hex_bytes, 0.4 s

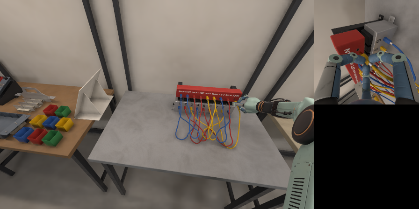R 511 537 625, -25 54 80, -50 64 -58, 12, tips 0 -12 130, 14 6 131, -14 7 131. Base. Camera 1566, 0 66 75, 100 0 0

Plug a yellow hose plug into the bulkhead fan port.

7F87C8863800800800FFF800800800801811800800800800800800800
